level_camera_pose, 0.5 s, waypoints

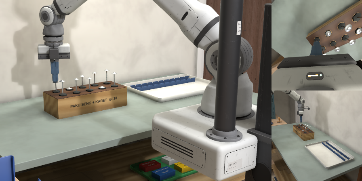R -290 379 1587, 0 100 1, 99 0 16, 0. Base. Camera 506, 0 26 97, 100 0 0
R428595647500600501599500516000 B500500500

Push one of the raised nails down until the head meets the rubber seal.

R428603647500600500599500516000
